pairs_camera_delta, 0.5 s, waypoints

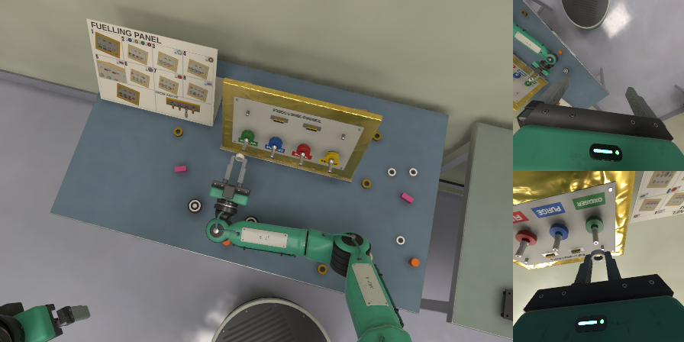R -52 -29 1169, 26 -96 7, -96 -25 7, 25. L -339 257 646, 0 26 97, -91 41 -11, 110. Base. Camera 1324, 0 -26 -97

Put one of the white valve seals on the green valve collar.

R: position x=+7 y=-16 z=+16 rotation rx=-0.5 ry=-0.1 rz=-0.5 grip=-25 | L: position x=+0 y=+0 z=+0 rotation rx=+0.0 ry=-0.1 rz=+0.0 | base forward=+0 left=+0 turn_left=+0.0
